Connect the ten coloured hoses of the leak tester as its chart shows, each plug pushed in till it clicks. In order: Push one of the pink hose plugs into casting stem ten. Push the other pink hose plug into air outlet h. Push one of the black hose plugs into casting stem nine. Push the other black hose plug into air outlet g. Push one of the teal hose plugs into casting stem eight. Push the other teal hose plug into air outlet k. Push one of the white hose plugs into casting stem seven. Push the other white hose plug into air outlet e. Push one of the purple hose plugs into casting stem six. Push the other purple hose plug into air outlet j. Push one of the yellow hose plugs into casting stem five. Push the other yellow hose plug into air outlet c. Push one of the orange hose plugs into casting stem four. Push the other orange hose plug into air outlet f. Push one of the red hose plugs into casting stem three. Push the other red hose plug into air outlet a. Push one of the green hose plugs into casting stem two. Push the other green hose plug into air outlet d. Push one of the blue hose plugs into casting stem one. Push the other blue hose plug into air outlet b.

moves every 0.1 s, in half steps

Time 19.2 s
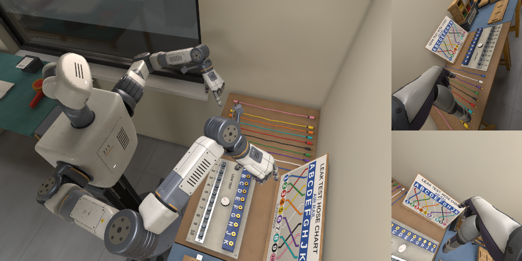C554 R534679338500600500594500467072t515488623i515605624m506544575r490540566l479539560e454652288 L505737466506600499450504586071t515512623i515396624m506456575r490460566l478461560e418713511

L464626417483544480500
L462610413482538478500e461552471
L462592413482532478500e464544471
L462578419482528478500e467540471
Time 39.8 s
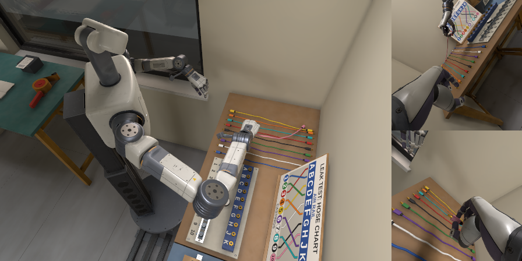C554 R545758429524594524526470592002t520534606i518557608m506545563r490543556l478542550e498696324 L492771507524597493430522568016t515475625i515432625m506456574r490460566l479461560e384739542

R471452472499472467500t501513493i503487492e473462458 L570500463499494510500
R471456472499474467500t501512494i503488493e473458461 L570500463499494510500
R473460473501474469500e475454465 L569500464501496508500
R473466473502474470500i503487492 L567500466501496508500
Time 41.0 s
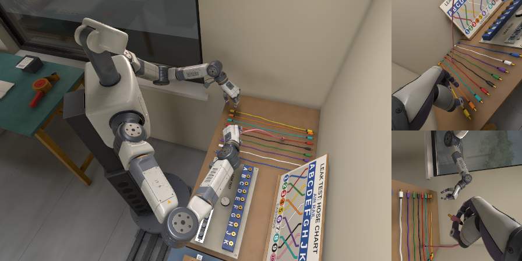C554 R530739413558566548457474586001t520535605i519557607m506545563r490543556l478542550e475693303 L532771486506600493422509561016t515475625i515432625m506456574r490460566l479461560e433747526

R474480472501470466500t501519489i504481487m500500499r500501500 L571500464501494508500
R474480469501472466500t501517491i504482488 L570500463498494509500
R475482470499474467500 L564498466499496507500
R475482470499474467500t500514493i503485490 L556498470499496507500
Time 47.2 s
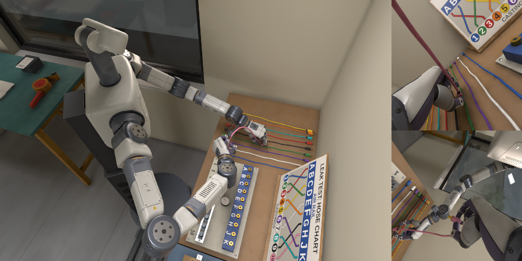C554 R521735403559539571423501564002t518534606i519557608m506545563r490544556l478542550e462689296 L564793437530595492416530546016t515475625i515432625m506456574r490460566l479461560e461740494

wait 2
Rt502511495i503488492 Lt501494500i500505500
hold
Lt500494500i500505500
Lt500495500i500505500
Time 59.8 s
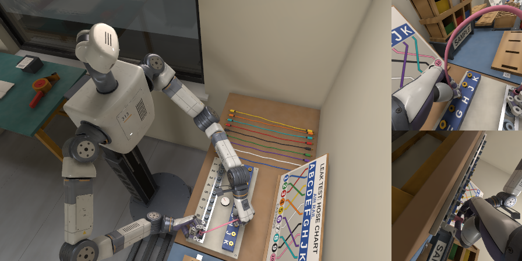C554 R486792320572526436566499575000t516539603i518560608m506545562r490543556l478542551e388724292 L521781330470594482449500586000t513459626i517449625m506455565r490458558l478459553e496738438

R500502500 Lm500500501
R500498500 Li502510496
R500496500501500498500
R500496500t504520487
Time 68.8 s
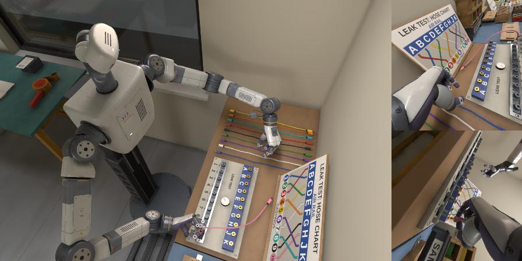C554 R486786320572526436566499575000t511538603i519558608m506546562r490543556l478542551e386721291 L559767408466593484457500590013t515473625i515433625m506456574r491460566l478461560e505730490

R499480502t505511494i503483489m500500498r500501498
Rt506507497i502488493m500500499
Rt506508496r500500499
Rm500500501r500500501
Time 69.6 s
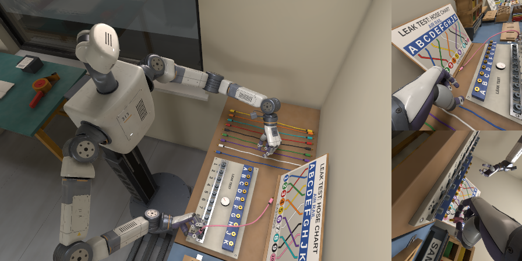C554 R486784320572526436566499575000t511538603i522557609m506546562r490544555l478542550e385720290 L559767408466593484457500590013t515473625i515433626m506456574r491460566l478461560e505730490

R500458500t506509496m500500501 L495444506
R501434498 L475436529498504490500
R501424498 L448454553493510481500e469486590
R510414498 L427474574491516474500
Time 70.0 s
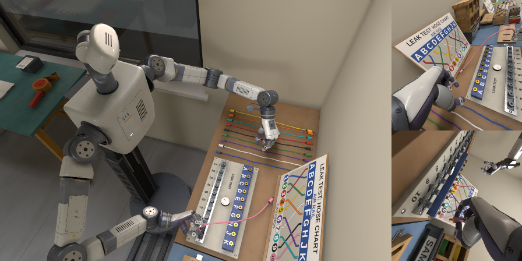C554 R486775320572526436566499575000t512537603i522557609m506546562r490544555l478542550e382714288 L557758411469594484459502591015t515475625i515432626m506456574r491460566l478461560e503727499

R517412496 L417488585490518469500
R525414493t506510495 L415498588491518468500
R528418490t507512493i499486491 L417502585490518469500
R525430490t507515491i499484489 L429500571493516475500
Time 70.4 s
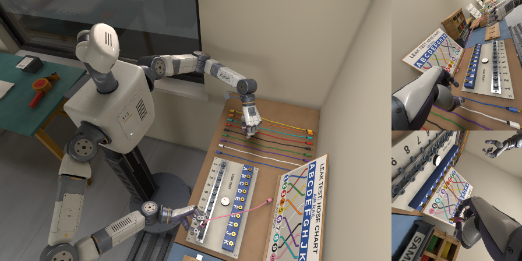C554 R491756319573526436566499575000t513537603i522558609m506546562r490544555l478542550e381707285 L540756429490597480473517595016t515475625i515432626m506456574r491460566l478461560e488721524

R521442492t507518489i501481487 L440500559494514479500e444420584
R518450492t507520487i503479484 L449500551495512482500e455410569
R518454495t507519488i503479485 L453502547493510483500e455418557
R515462495t507515491i503483489m500500499r500500499l500501499 L459502541495508485500e449460540
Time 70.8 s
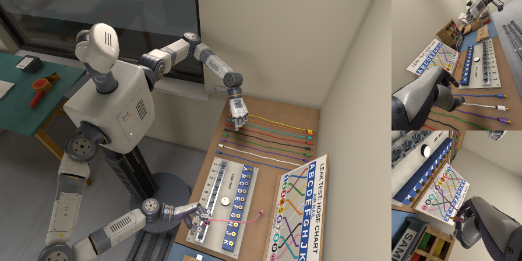C554 R494746317572526436566499575000t513538603i519558609m506546562r490544555l478542550e382702284 L529756440502597476484524596016t515475625i515432626m506456574r491460566l478461560e477705538

R511466496t506511494i502487492m500500498 L461502535496508486500e438506528
R511468496t506510495i502488493m500500499 L463502536496508486500e425538519
R512464495l500500501 L460502542496508486500
R515458495e514470493 L451502553495510482500
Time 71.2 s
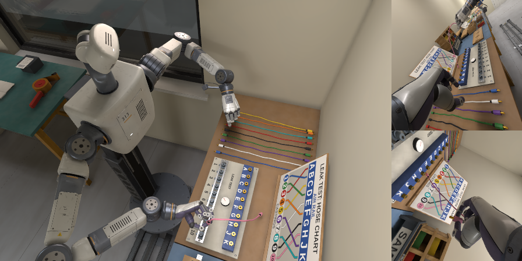C554 R497739316573526436566499575000t515537603i520558609m506546561r490544555l478543550e382700283 L522756447511596473492528596016t515475625i515432626m506456574r491460566l478461560e463709543

R517450493e514460491 L444502560494512479500
R517450493e515460492 L444502557494512479500
R512460495e511466494 L453502547496510483500
R508476497m500500501r500500501 L473502527
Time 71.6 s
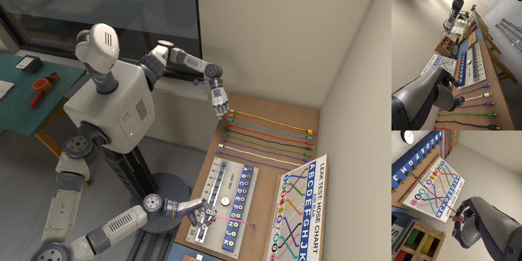C554 R500730315573526436566499575000t516537603i520558609m506546561r490544555l477542551e385692281 L512756457522592468503532595016t515475625i515432626m506456574r491460566l478461560e440718543

hold
hold
hold
hold
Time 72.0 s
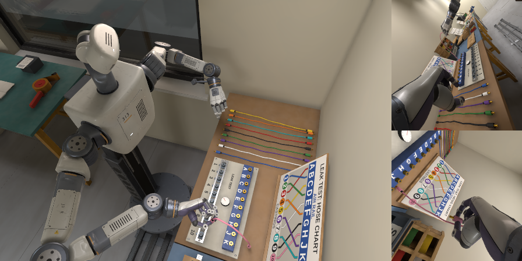C554 R500729315572526436566499575000t516537603i520558609m506546562r490544556l477542551e385691281 L511756458523592468504532595016t515475625i515432626m506456574r491460566l478461560e437719543

hold
B500500507
B500500522
R502500501 B500500540
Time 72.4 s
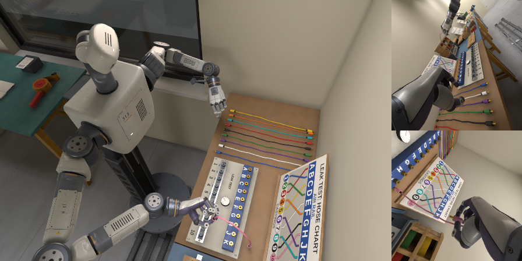C554 R503729317574526438564499577000t516537603i520558609m506546562r490544556l477542551e389691281 L510756461523592468502532595016t515475625i515432626m506456574r491460566l478461560e435719544

B500500555
B500500565
B500500569
B500500566
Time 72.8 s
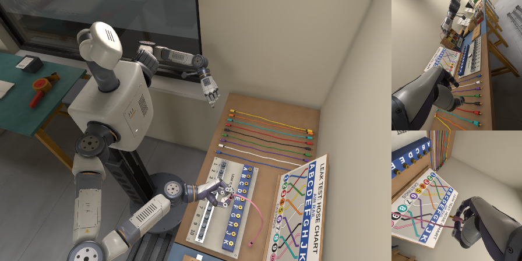C554 R520729338584526452550499587000t516537603i520558609m506546562r490544556l477542551e414691281 L502756480528592473485532594016t515475625i515432626m506456574r491460566l478461560e413719548

B500500557
B500500545
B500500527
hold
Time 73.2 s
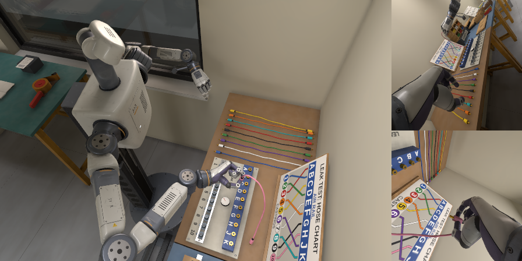C554 R530729355589526463538499592000t516537603i520558609m506546562r490544556l477542551e433691285 L493756494532592477473532591016t515475625i515432626m506456574r491460566l478461560e396719549

hold
hold
hold
hold
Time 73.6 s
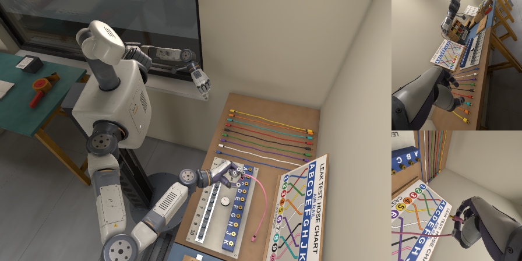C554 R530729354589526464538499592000t516537603i520558609m506546562r490544556l477542551e433691285 L493756493532592477473532591016t515475625i515432626m506456574r491460566l478461560e396719549

hold
hold
R509494524503496503500e527486508 L522504496500496506500
R517488547508492507500e559454518 L546508490499494510500
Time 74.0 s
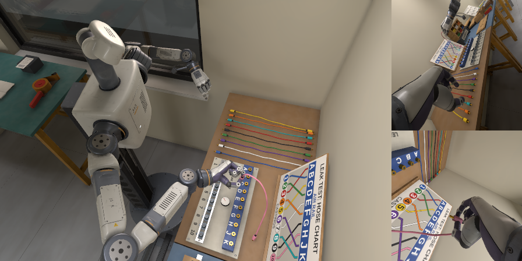C554 R530729356589527464537499593000t516537603i520558609m506546562r490544556l477542551e434691285 L494756493531592477472532591016t515475625i515432626m506456574r491460566l478461560e398718550

R526482568509490508500 L564512487500492516500
R529482570509490511500e595386544 L570514487498492517500
R527482572509488511500e597364559 L571514486498490517500
R527478566508490509500e593360576 L570512484498490517500
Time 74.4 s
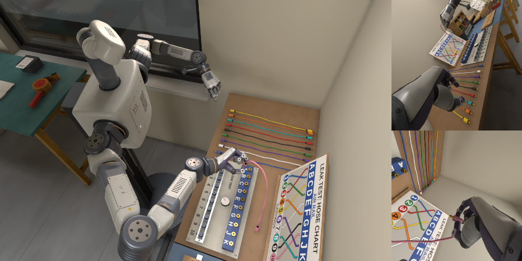C554 R536726370590534473530495595000t516537603i520558609m506546562r490544556l477542551e452672293 L507759490521595478464529589016t515475625i515432626m506456574r491460566l478461560e416712556

R524480566508490509500t504513494i501485490e574390579 L567512484498490517500
R524482566509490511500t505516492i502482488e559408578 L569512486500490516500e585494497
R526480571509488511500t504511495i501486492e551416582 L574514488500488516500e572544476
R529478582511486512500t503510496i502488493e548424588 L584516483497488519500e572590452
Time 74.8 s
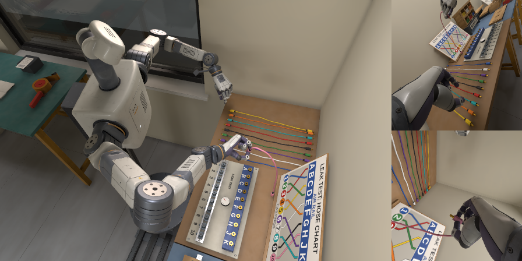C554 R540723381589541480525491596000t517537603i518558609m506546562r490544556l477542551e465653309 L518761488513597479456525586016t515475625i515432626m506456574r491460566l478461560e434712556

R533476593512486513500e544438589 L592518480497488521500e584594435
R538472602514484515500e541452587 L602518475497486524500e600576428
R541472605515484516500e536468580 L609520476499484526500
R541472605515482513500t502513493i502485490e534484570 L612520476499484526500
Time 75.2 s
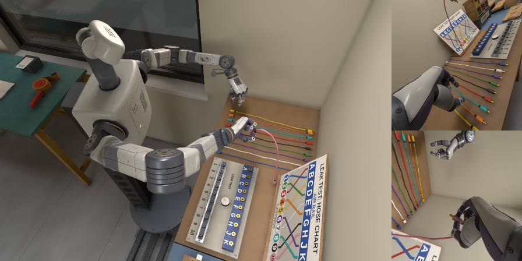C554 R547718403586551495515484598001t518536603i519559609m506546562r490544556l477542551e473642326 L539766484497597477443518580016t515475625i515432626m506456574r491460566l478461560e452727543

R541472605515482513500t503516492i503482488e533502559 L610520475499486526500
R538472602515482513500t503518490i503480486 L603518476500486524500
R536472598515484513500t503520488i504478483e532516552 L596518478500486521500
R532476587514486512500t504522486i506476481e529514552 L587516483500488518500
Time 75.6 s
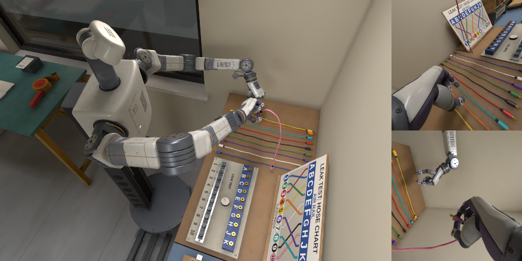C554 R555713424580559510506476597000t517537603i519558609m506546562r490544556l477542551e479643337 L559770479482595475434507574016t515475625i515432626m506456574r491460566l478461560e474729527

R528480578511488509500t505523485i506475480e525520541 L573514487500490516500
R522484562509490508500t505523485e522528527 L559512491501490514500
R517488547508492507500t504521487i506476482e517524520 L545510491501492511500
R510492525t503517490i505480485m500500499r500500499l501500499 L527506494
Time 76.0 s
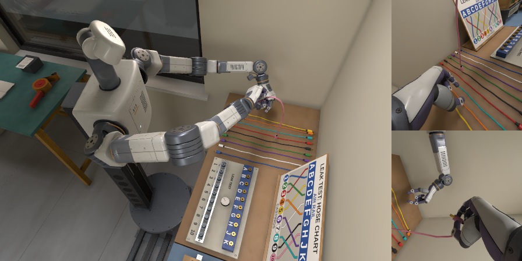C554 R560710437575563518501470595000t517538603i518559609m506546562r490544556l477542551e483647344 L571772477474593473429500570016t515475625i515432626m506456574r491460566l478461560e487724514

Rt502513493i504483489m500500498r500501498
Rt502509496i503487492m500500499
Rr499500500
Rm500500501
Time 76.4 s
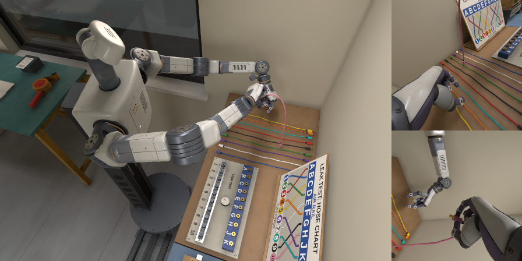C554 R560709438575563520501469595000t517537603i522558610m506546561r490544554l478542550e484647345 L572772477474593473428500570016t515475625i515432626m506456574r491460566l478461560e489723512

hold
R501502498
R500502497 L501500498
hold
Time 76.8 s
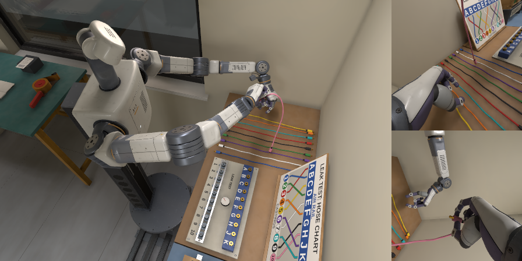C554 R560709438575563520501469595000t517537603i523558609m506546562r489544555l478542550e484648345 L572772477474593473428500570016t515475625i515432626m506456574r491460566l478461560e489723512

hold
hold
hold
R499524502
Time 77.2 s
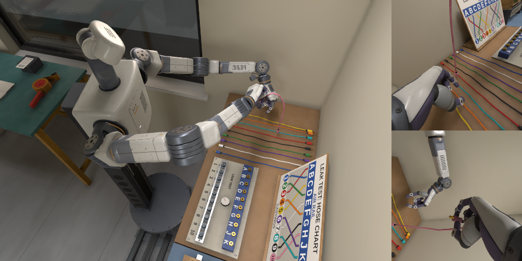C554 R560709438575563520501469595000t516537603i523558609m506546562r489544555l478542550e484648345 L572772476474593473428500570016t515475625i515432626m506456574r491460566l478461560e489723512

R496550502500498500500
R492574503
R489576504
R474572509500500494500
